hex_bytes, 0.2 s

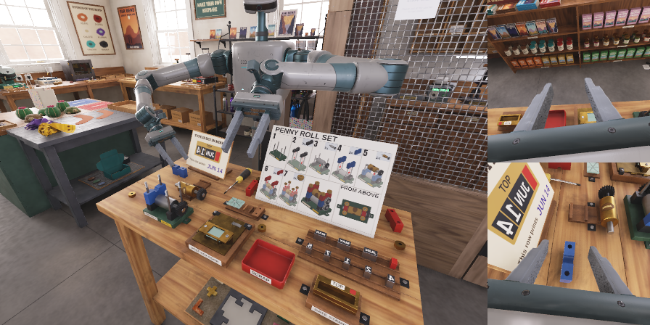R -305 459 912, 59 72 -38, -54 0 -84, 74. L -15 219 494, -36 57 -74, -90 0 44, 58. Base. Camera 538, 0 46 89, 100 1 0

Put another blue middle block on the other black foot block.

79680C8D98008008009D78008008008008008008B4800800800
